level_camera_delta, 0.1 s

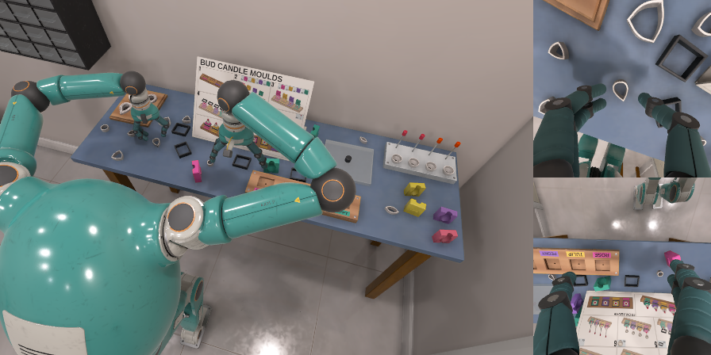R -61 718 539, 0 100 0, -98 0 19, 126, tips 0 -75 146, 12 74 147, -12 74 147. L -388 879 770, 0 100 1, 99 0 16, 44, tips 0 31 146, 12 -30 147, -12 -30 146. Base. Camera 929, 2 83 56, 100 -3 0

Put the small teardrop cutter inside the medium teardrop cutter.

R500500500 L501505500500499500501t500500500i500500500m500501500 B500500500
